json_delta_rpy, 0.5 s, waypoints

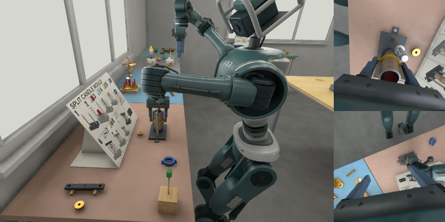R 327 -178 393, -1 0 -100, 0 100 0, 110. L 410 -34 80, 0 1 -100, 99 14 0, 64. Base. Camera 216 826 558, 15 -89 -44, -98 -18 2

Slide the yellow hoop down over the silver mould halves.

{"right": {"position": {"x": 2.0, "y": -0.6, "z": -0.8}}, "left": {"position": {"x": 0.1, "y": -0.1, "z": -1.5}, "rotation": {"roll": 0.1, "pitch": 0.5, "yaw": -0.4}, "grip": 0.69}, "base": {"forward": 0.1, "left": 0.0, "turn_left": 0.0}}
